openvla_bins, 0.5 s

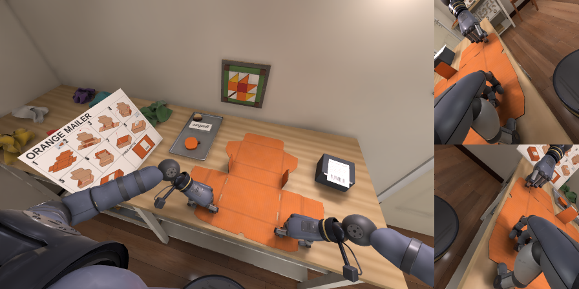R 247 327 603, -6 66 75, -94 -29 18, 32, tips 16 14 107, 16 78 108, 6 44 74, -10 40 66, -22 39 60. L -52 250 674, 6 70 71, -94 -20 27, 32, tips 17 -14 107, 16 -78 107, 6 -43 75, -10 -40 66, -22 -39 60. Base. Camera 663, 0 -68 -73

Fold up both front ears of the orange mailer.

125 116 116 128 128 128 77 128 130 128 128 128 128 128 128 128 128 128 128 128 128 128 131 117 114 128 128 128 77 127 126 128 128 128 128 128 128 128 128 128 128 128 128 128 128 128 128
